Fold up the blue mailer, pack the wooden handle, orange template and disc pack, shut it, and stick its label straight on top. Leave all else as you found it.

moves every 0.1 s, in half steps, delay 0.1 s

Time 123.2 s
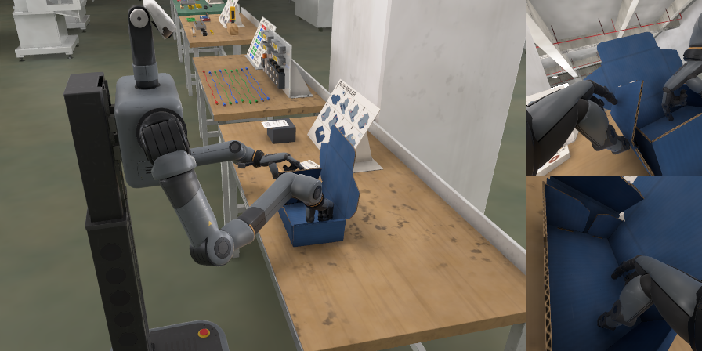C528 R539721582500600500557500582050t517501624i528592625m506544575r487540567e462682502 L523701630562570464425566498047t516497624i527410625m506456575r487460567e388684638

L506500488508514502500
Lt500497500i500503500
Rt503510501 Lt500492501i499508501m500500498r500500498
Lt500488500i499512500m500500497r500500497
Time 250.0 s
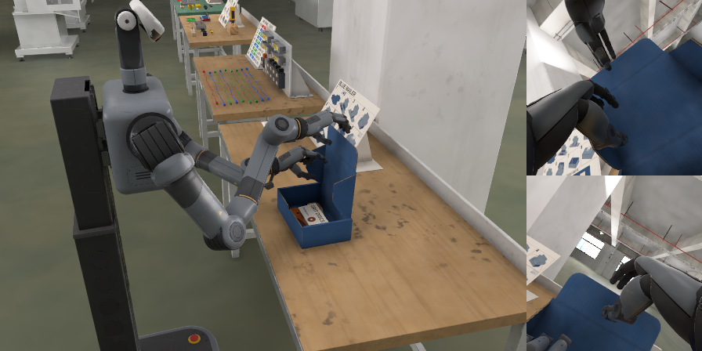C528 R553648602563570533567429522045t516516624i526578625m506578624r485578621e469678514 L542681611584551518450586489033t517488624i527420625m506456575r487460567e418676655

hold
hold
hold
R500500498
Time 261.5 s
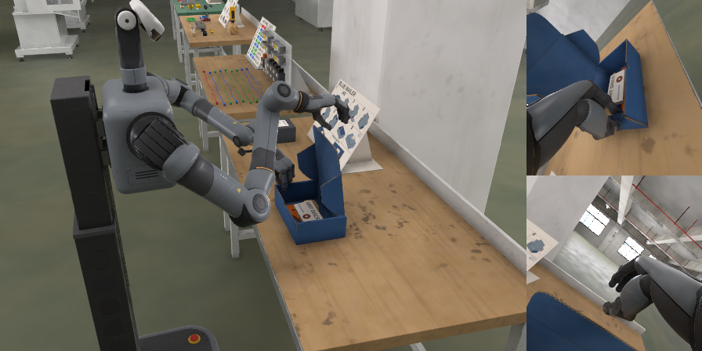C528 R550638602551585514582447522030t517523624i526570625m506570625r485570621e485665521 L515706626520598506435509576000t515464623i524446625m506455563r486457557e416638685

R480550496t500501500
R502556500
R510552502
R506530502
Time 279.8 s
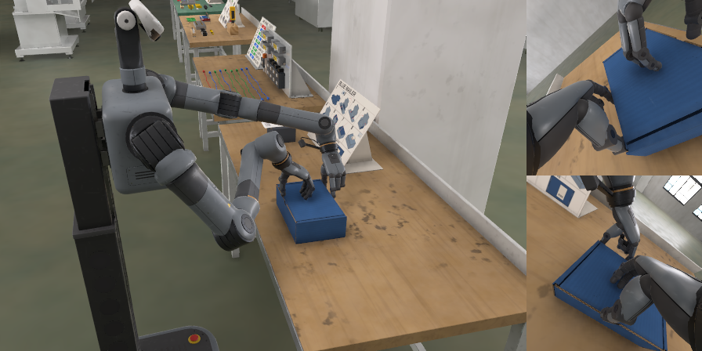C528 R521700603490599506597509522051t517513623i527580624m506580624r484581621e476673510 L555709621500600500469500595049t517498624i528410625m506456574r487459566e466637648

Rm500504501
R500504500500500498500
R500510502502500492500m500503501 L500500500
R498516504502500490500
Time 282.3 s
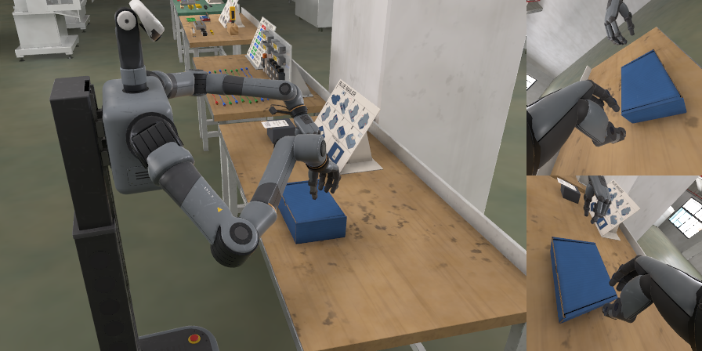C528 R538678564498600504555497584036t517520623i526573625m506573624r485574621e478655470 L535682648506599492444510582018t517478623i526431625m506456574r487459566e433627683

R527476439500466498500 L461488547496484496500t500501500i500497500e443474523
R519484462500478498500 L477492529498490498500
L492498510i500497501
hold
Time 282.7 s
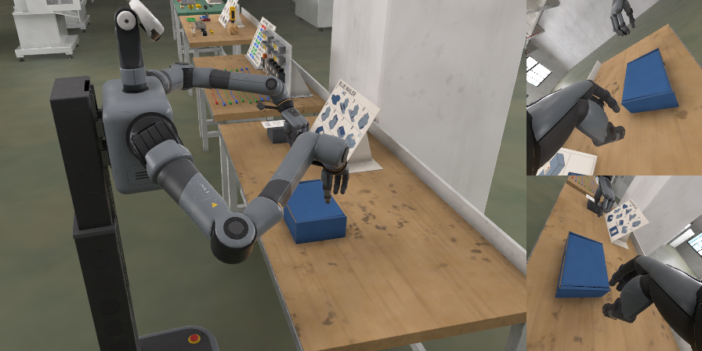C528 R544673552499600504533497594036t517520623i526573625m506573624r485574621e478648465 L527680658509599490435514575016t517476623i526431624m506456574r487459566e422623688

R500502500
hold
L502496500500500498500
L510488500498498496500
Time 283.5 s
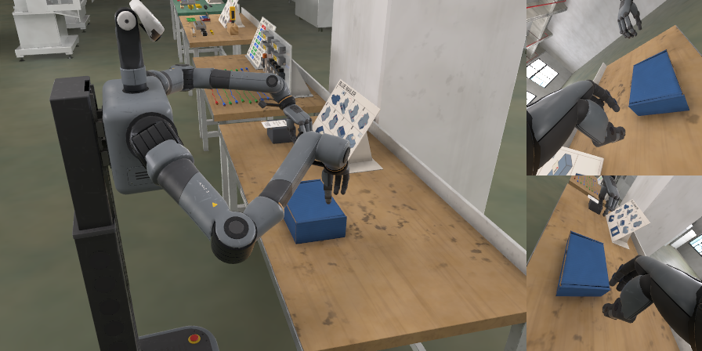C528 R544673551499600503533497594036t517520623i526573625m506573624r485574621e478648465 L532676658515598487434519573017t517477623i526430625m506456574r487459566e423625687

L548440521489486476500e506532492
L549430533487482474500e502538490
L545426549485478472500e500540490
L537426565483474470500e496540490
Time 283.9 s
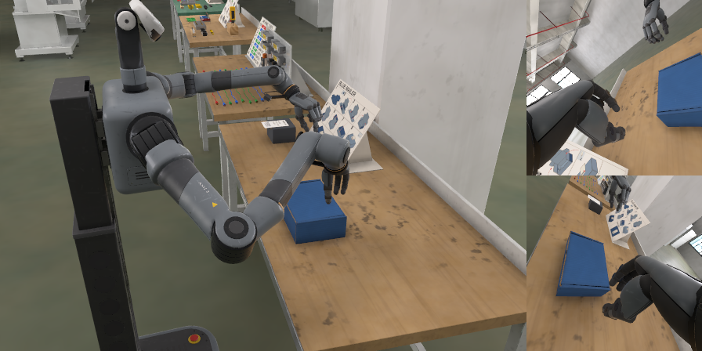C528 R544673551499600503533497594036t517520623i526573625m506573624r485574621e478648465 L543662663533593482432537564017t517477623i526430625m506456574r487459566e424632685

L528428585479470470500e494548486
L514434604477466471500e492552482
L497446624475462471500e488552482
L479460644475458473500e482552480
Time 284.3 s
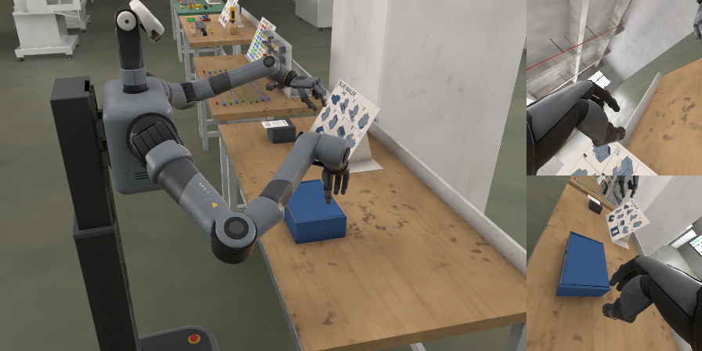C528 R544673551499600504533497594036t517520623i526573625m506573624r485574621e478648465 L549646680556580478431560541018t517477623i526430625m506456574r487459566e423641682

L461480655473456475500e480554478
L440500665473454477500e479554476
L420522666472454481500e475550473
L404540662472454485500e473546473
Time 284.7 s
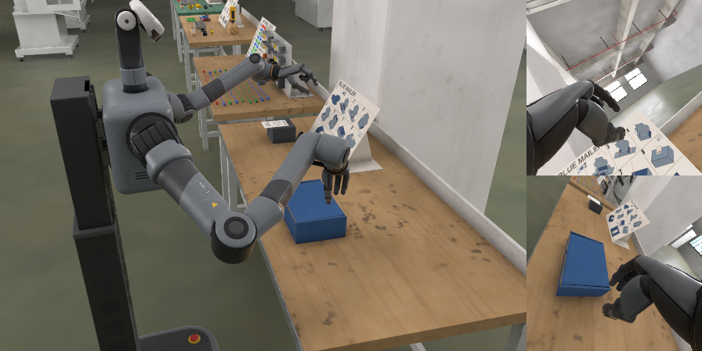C528 R544673551499600504533497594036t517520623i526573625m506573624r485574621e478648465 L542641714576564485436577505018t517477623i526430625m506456574r487459566e419653678

L391556650472454487500e473546473
L383568635474456489500e471542471
L379576619476458493500e473536473
L384574599480462496500e475532475
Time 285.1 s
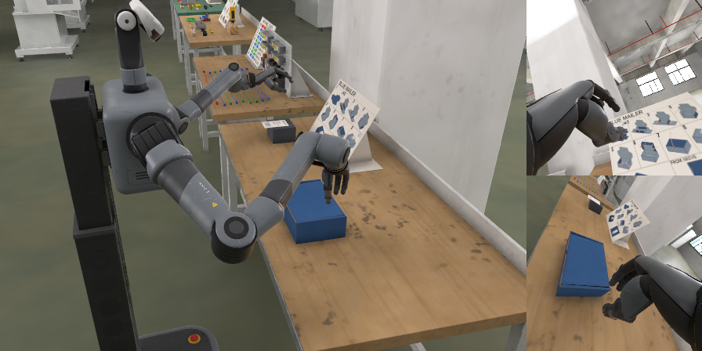C528 R544673552499600504533497594036t517520623i526573625m506573624r485574621e478648465 L518652747584554500449580469018t517477623i526430625m506456574r487459566e413662672

L390572580482466496500e477528477
L405562560486472498500e480522480
L421554544488478500500e484516484
L445538529492484500500e488512490
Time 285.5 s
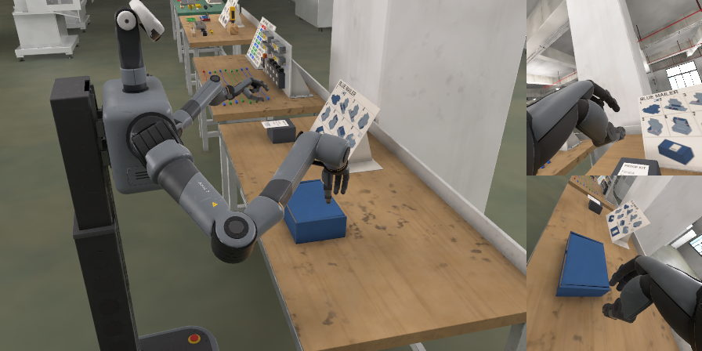C528 R544673552499600503533497594036t517520623i526573625m506573624r485574621e478648465 L494668766584553514462575446018t517477623i526430625m506456574r487459566e407668667

L468522515496490500500e492508494
L488510506
hold
hold
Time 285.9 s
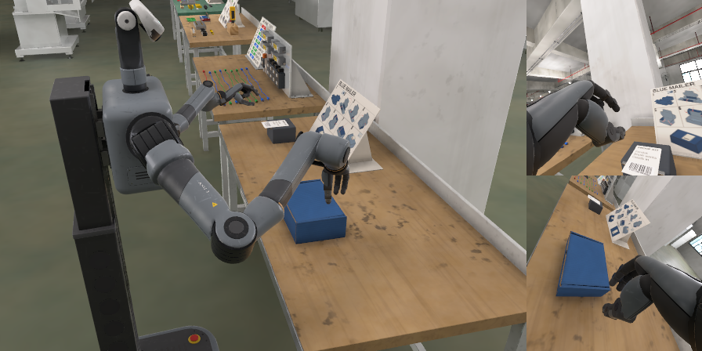C528 R544673552499600503533497594036t517520623i526573625m506573624r485574621e478648465 L486674770583553518467573440018t517477623i526430625m506456574r487459566e406670666

hold
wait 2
L498498498
hold
R500500500
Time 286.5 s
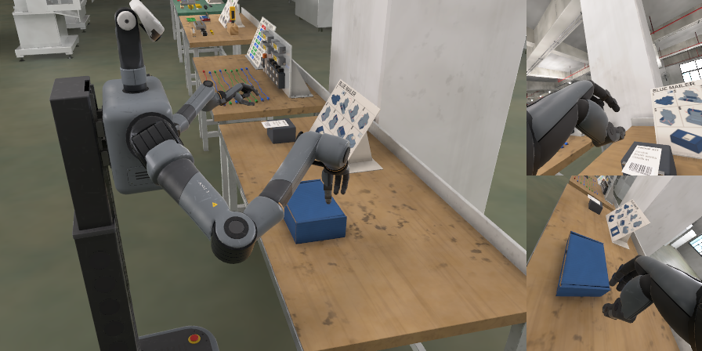C528 R544673552499600503533497594036t517520623i526573625m506573624r485574621e478648465 L486674770583553518466573440018t517477623i526430625m506456574r487459566e406670665

hold
hold
R500504500 L500504500
R500516500e500518500 L500514500e500516500
R500532500e500536500 L500532500e500534500
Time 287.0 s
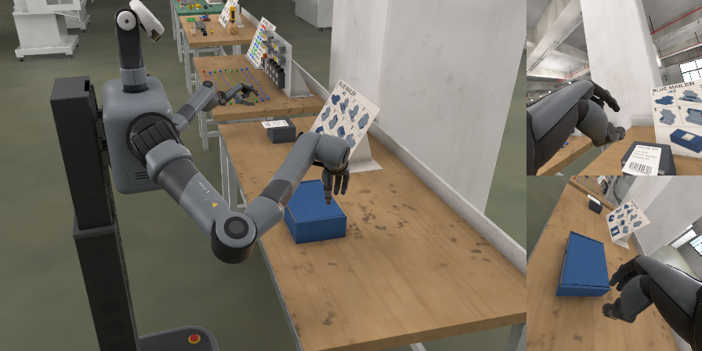C528 R544674552499600503533497594036t517520623i526573625m506573624r485574621e478648465 L486674770583553518466573440018t517477623i526430625m506456574r487459566e406670665

R500544500e500546500 L500546500e500544500
R500550500e498546500 L500552500e502544500
R500552500e498544500 L500550500e502542500
R500542500e500540500 L500542500e502540500
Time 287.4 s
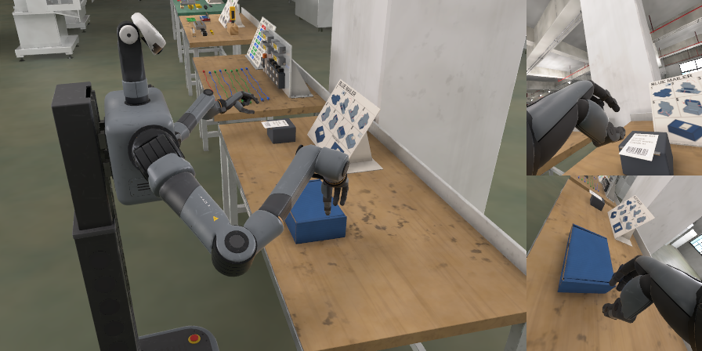C528 R544684552499600503533497594036t517520623i526573625m506573624r485574621e478657465 L486685770583553518466573440018t517477623i526430625m506456574r487459566e406678665

R500534500e502538500 L500534500e500540500
R500522500e504532500 L500524498e496536502
Le496520502
hold
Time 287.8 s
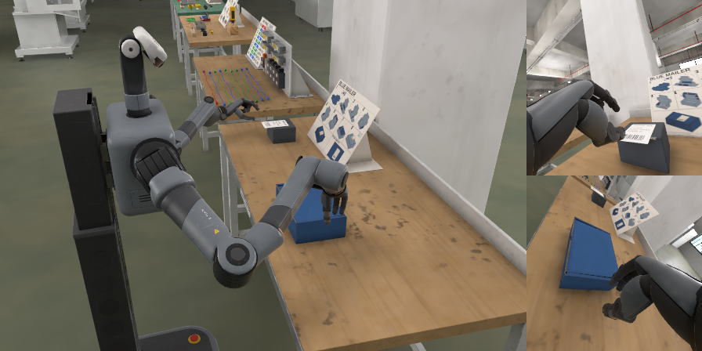C528 R544691552499600504533497594036t517520623i526573625m506573624r485574621e478665465 L486691769583553518466573440018t517477623i526430625m506456574r487459566e406687665

hold
hold
hold
R500502500 L512536506498500500500
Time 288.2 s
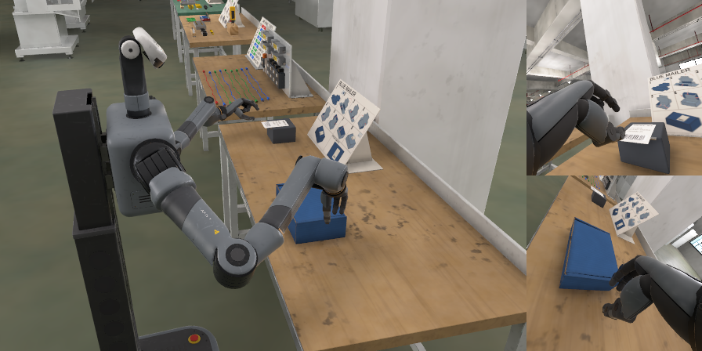C528 R544690552499600503533497594036t517520623i526573625m506573624r485574621e478666465 L486691769583553518466573440018t517477623i526430625m506456574r487459566e405687665

L526570511
L532568513
L534546511
L532526509
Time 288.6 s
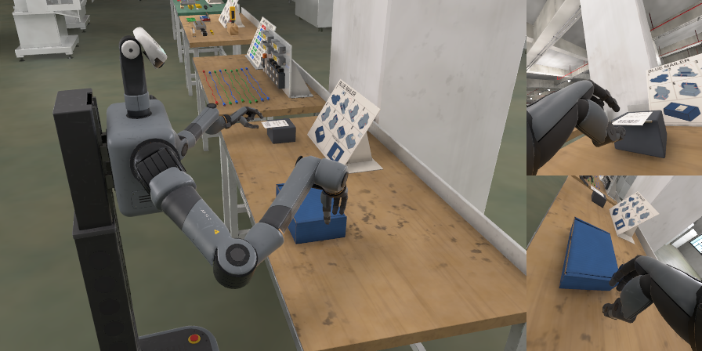C528 R544691552499600503533497594036t517520623i526573625m506573624r485574621e478666465 L491703771583553517466572440018t517477623i526430625m506456574r487459566e412685667

L530512507
L520504504
L508502502500500500500
hold
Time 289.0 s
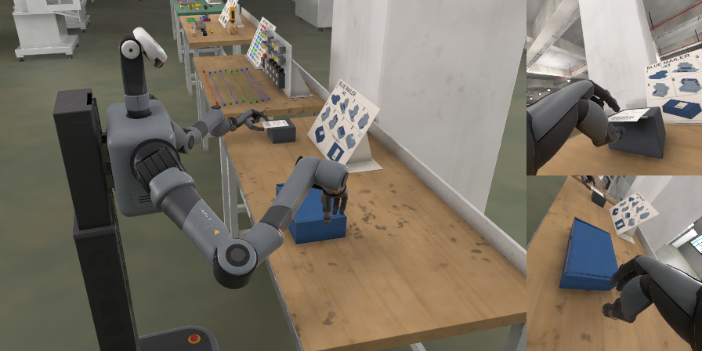C528 R544691552499600503533497594036t517520623i526573625m506573624r485574621e478666465 L497706772583553517466572440018t517477623i526430625m506456574r487459566e418680671

hold
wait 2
L498502500
hold
hold
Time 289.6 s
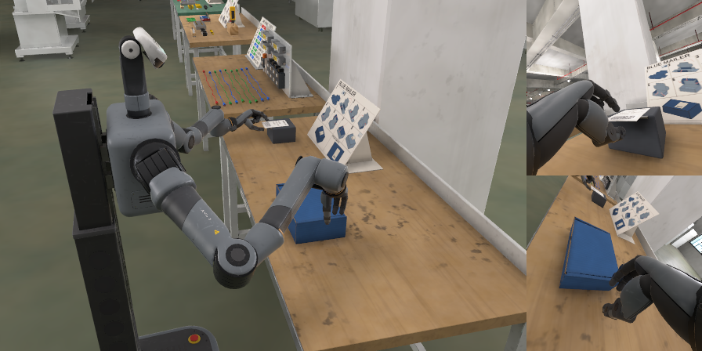C528 R544691552499600503533497594036t517520623i526573625m506573624r485574621e478666465 L497706772583553517466572440018t517477623i526430625m506456574r487459566e418680671

hold
Lt500496501i500506500
hold
Lt500495500i500506500
Lt500495500i500506500
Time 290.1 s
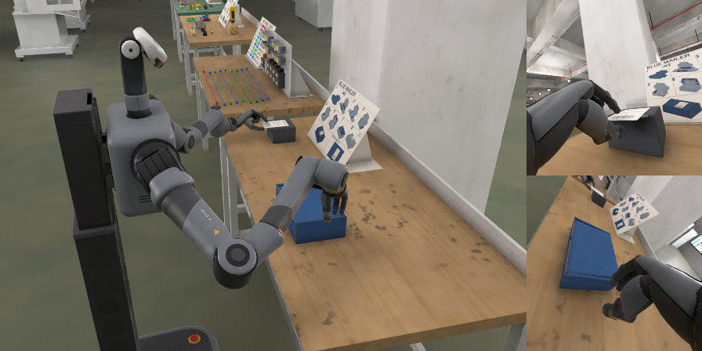C528 R544691552499600503533497594036t517520623i526573625m506573624r485574621e478666465 L496706772583553517466572440012t517474624i525435625m506456574r487459566e418680671

Lt500495500i500506500
Lt500495500i500506500
Lt500495500i500506500
Lt500495500i500506500
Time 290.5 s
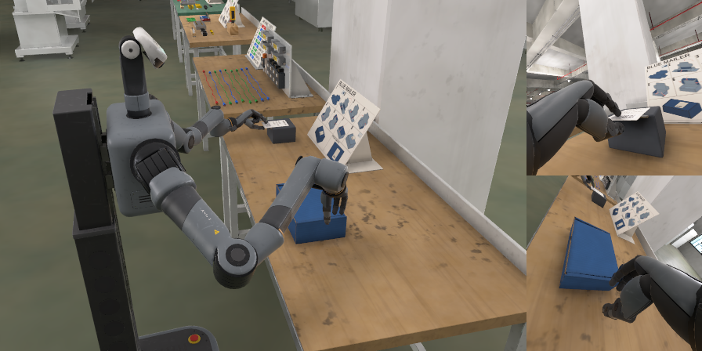C528 R544691552499600503533497594036t517520623i526573625m506573624r485574621e478666465 L496706772583553517466572440003t517469624i524442625m506456574r487459566e418680671

Lt500495500i500507500
Lt500495500
Lt500494500i500502499
Lt500497499i499505499
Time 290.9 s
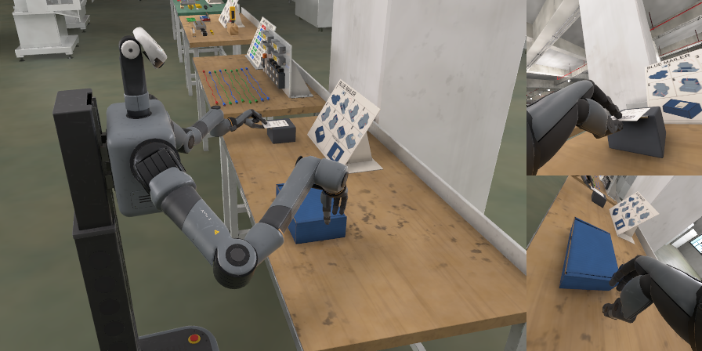C528 R544691552499600503533497594036t517520623i526573625m506573624r485574621e478666465 L496706772583553517466573440000t517464624i524446626m506456574r487459566e418680671

Lt501494498i499509497m500500498r500500499
Lt501493497i499512496m500500497r500500497
Li499510496
L502484500m500500497r500500497
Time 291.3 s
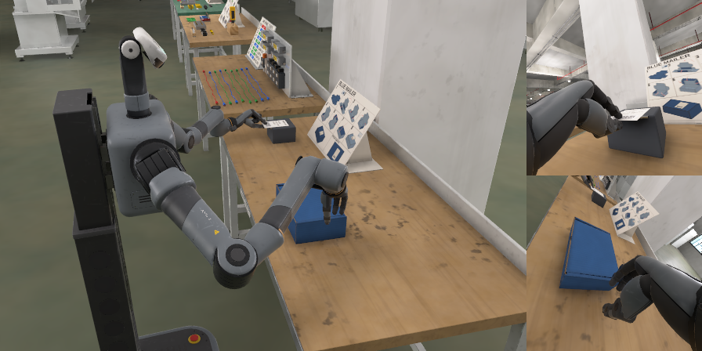C528 R544691552499600503533497594036t517520623i526573625m506573624r485574621e478666465 L496706772583553517467573440000t516463624i524448625m506456572r487459564e418680671

L504454500m500500497r500500497
L506430500i499507497m500500497
L506420500i500505498m500500497r500500497
L506418500t502496499i500503499m500500497
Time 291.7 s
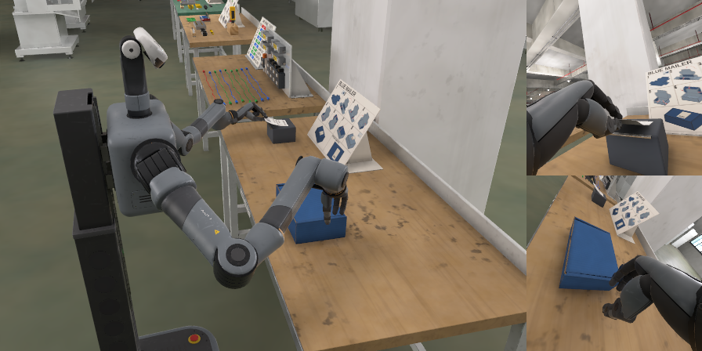C528 R544691552499600503533497594036t517520623i526573625m506573624r485574621e478666465 L498695773583553517466572440000t516461623i524451624m506456569r487459561e416681670

L508422500t502498500i500501500r500499498
L506424500r500499500
L504424498t501498499i500502499m500500501
L500438498m500500502r500500502
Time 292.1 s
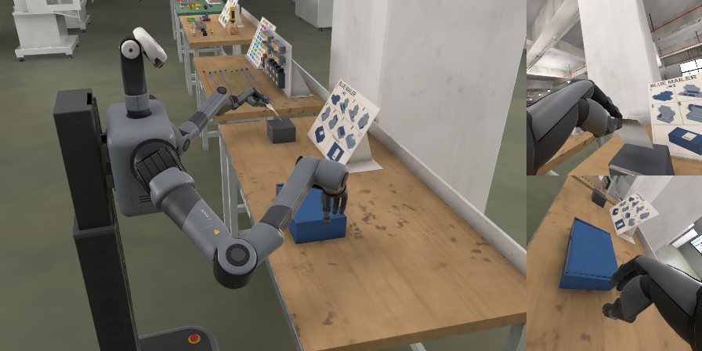C528 R544691552499600503533497594036t517520623i526573625m506573624r485574621e478666465 L499678773583553517466572440000t517461623i524450625m506456566r487459559e414680671

L500470498
hold
hold
hold
